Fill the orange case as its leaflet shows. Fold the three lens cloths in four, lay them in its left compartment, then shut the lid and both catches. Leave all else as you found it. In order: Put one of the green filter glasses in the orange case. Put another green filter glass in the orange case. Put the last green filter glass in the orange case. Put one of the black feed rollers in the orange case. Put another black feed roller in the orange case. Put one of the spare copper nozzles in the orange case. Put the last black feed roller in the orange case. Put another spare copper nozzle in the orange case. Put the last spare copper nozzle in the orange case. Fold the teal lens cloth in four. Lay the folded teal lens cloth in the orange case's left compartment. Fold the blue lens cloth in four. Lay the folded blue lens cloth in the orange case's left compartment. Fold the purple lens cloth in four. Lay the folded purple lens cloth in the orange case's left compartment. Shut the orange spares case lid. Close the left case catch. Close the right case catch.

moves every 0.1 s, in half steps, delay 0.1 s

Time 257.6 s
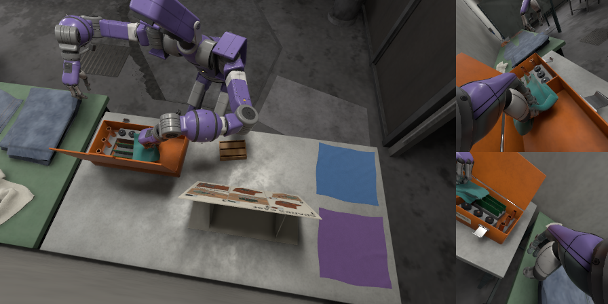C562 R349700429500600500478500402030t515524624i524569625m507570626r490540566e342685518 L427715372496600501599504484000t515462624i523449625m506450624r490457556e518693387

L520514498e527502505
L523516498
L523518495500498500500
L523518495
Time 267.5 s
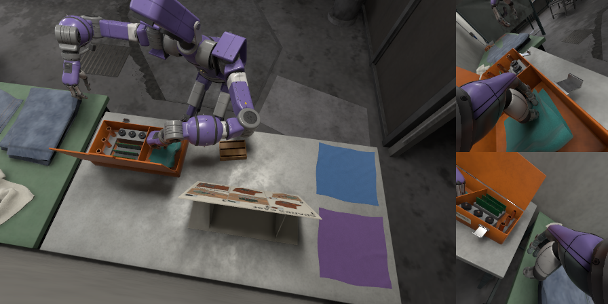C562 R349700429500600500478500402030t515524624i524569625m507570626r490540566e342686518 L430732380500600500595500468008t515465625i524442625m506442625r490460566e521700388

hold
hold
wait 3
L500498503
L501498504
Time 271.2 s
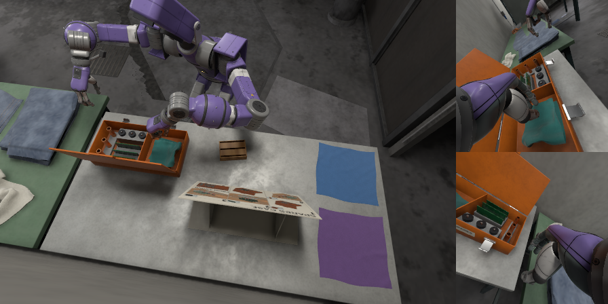C562 R361700421500600500470500405049t515515624i524579625m507579626r490540566e342684507 L435708380500600500600500508008t515465625i524442625m506442625r490460566e528687389

R523500484500506500500 L504492496500468500500
R525500483500506500500 L504492496500468500500
R525500483 L504490496500470500500e506484503
R525500483500504500500 L503490494500470500500e503478503
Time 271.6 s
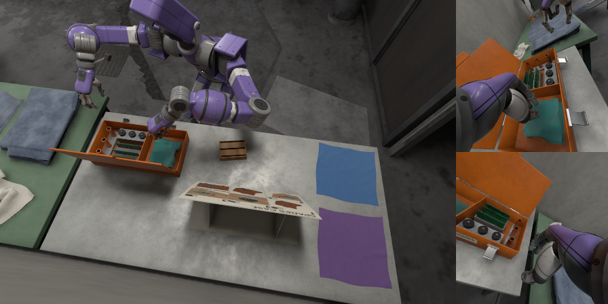C562 R366700417500600500466500406049t515515624i524579625m507579626r490540566e342684501 L436706380500600500595500531008t515465625i524442625m506442625r490460566e529685389

R525500483500506500500 L503492497500468500500e499484501
R523502484500506500500 L503492497500468500500
R525500483500504500500 L504490496500470500500
R525498483500504500500 L504490496499470499500
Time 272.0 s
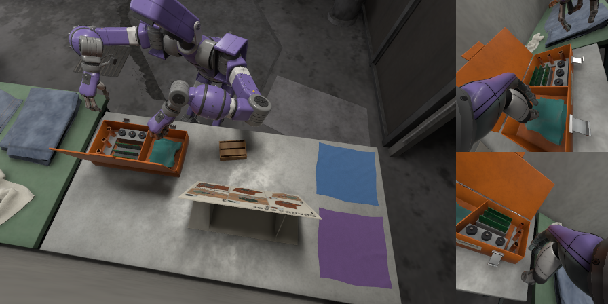C562 R371700414500600500462500407049t515515624i524579625m507579626r490540566e343682495 L437704379500600501585500552008t515465625i524442625m506442625r490460566e529681390

R523500484500506500500 L504492496499470499500
R523500484499506501500 L502492496500470500500
R525500483499506501500 L502492496500468500500
R525500483500506500500 L504492496500468500500
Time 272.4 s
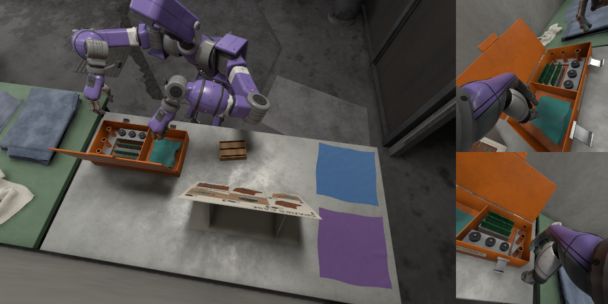C562 R376700410500600500459500409049t515515624i524579625m507579626r490540566e344681489 L438702378500600500572500569008t515465625i524442625m506442625r490460566e527679390

R525502483e510488472 L504490496500470500500
R522500485500504500500 L503492497500474500500
R519500488500504500500 L501494499500476500500
R514500492500504500500 L501496499499482499500
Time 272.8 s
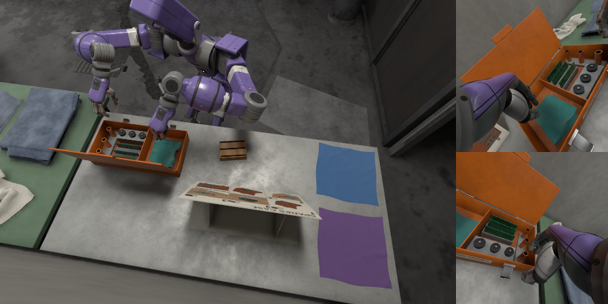C562 R381700407500600500455500410049t515515624i524579625m507579626r490540566e346679483 L439700377500600500555500584008t515465625i524442625m506442625r490460566e524676389

R510500493 L501496499499488499500
L501498499500494500500
hold
hold
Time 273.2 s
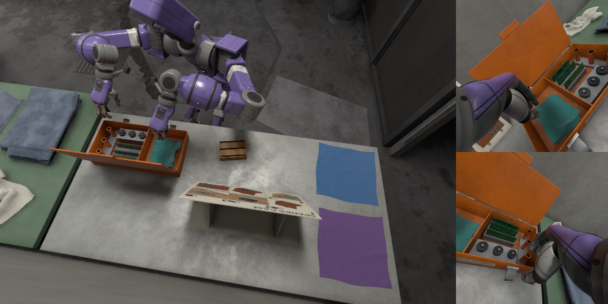C562 R383700405500600500454500411049t515515624i524579625m507579626r490540566e347679480 L439700377500600500546500589008t515465625i524442625m506442625r490460566e522675389

hold
hold
B499502500
B499504501
B498506501
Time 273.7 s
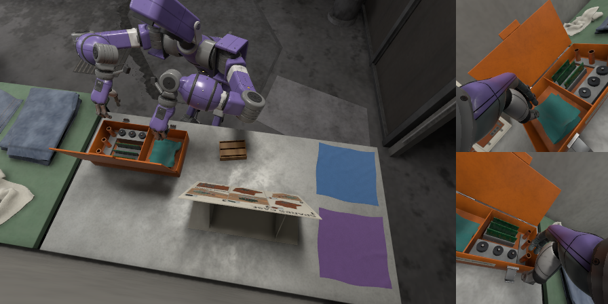C562 R384700405500600500454500411049t515515624i524579625m507579626r490540566e348679480 L439700377500600500546500589008t515465625i524442625m506442625r490460566e523675389

B498508502
B497510502
B497512503
B496514503
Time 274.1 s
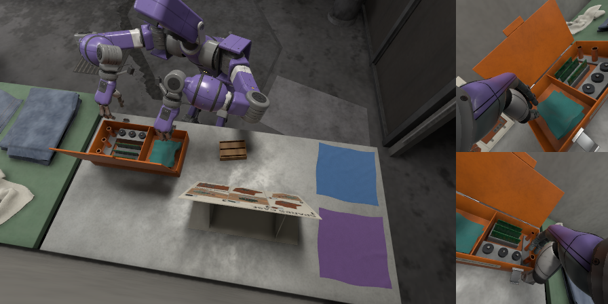C562 R388700404500600500454500411049t515515624i524579625m507579626r490540566e351679479 L444700376500600500546500589008t515465625i524442625m506442625r490460566e526675389

B495516503
B495518503
B494519504
B494521504
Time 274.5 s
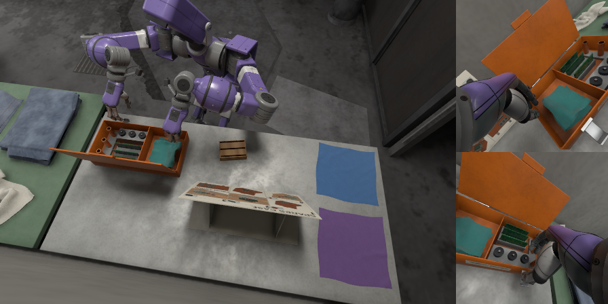C562 R396700402500600500455500411049t515515624i524579625m507579626r490540566e358679476 L452700374500600500545500589008t515465625i524442625m506442625r490460566e534675388

B493523505
B493525505
B492526506
B492527506
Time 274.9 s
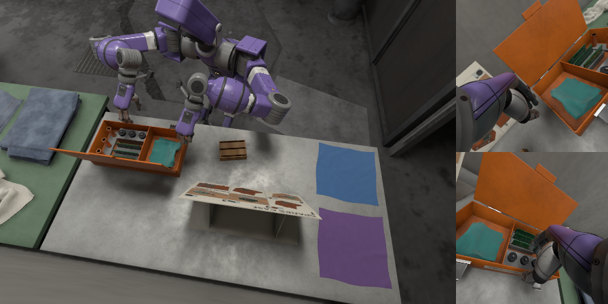C562 R408700399500600500457500410049t515515624i524579625m507579626r490540566e368679473 L464700372500600500544500590008t515465625i524442625m506442625r490460566e546675387

B491529506
B491531506
B490532506
B490533507
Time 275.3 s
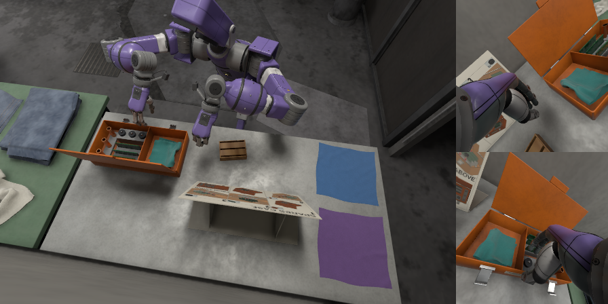C562 R423700395500600500458500409049t515515624i524579625m507579626r490540566e381679469 L480700369500600500542500591008t515465625i524442625m506442625r490460566e560675386

B490534507
B490535507
B489537507
B488538508
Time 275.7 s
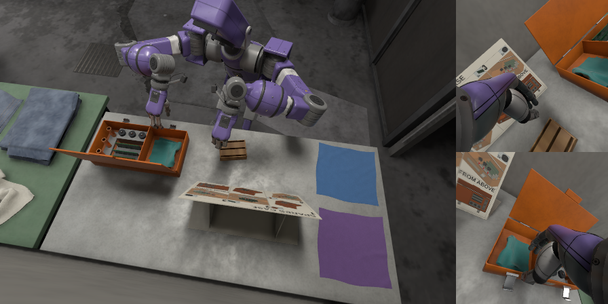C562 R440700392500600500460500408049t515515624i524579625m507579626r490540566e397679464 L497700367500600500540500592008t515465625i524442625m506442625r490460566e578675385

B488539508
B489539508
B489539508
B488540508
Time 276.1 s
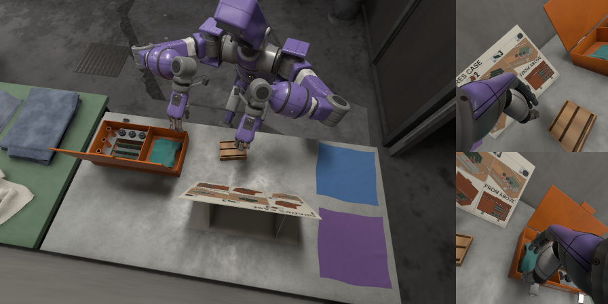C562 R460700388500600500462500407049t515515624i524579625m507579626r490540566e415679459 L518700364500600500538500593008t515465625i524442625m506442625r490460566e597675384

B487541508
B487541509
B488541509
B488542509
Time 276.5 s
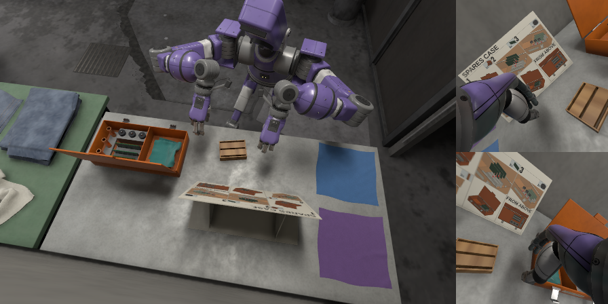C562 R481700384500600500465500406049t515515624i524579625m507579626r490540566e434679455 L540700362500600500535500594008t515465625i524442625m506442625r490460566e618675384

B488541508
B487542508
B487542508
B488542509
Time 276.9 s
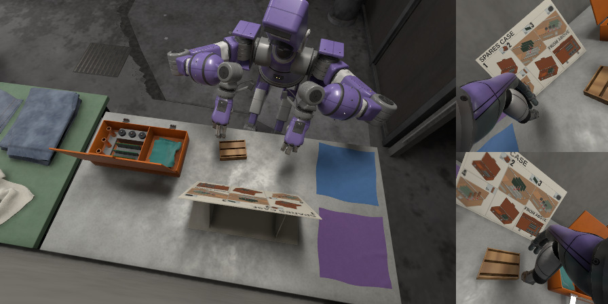C562 R502700381500600500467500406049t515515624i524579625m507579626r490540566e453679450 L561700361500600500533500594008t515465625i524442625m506442625r490460566e639675385

B488541509
B488540508
B488540508
B488539508
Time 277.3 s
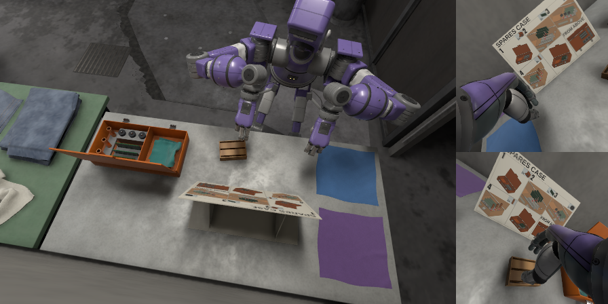C562 R523700379500600500469500405049t515515624i524579625m507579626r490540566e473679447 L583700360500600500531500595008t515465625i524442625m506442625r490460566e660675385

B488539508
B489538508
B489537508
B489536507
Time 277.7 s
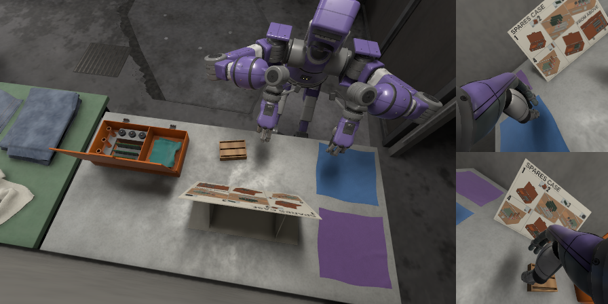C562 R543700377500600500472500404049t515515624i524579625m507579626r490540566e491679444 L603700359500600500529500596008t515465625i524442625m506442625r490460566e680675387

B489535507
B490534507
B491532507
R499500499 B491531506
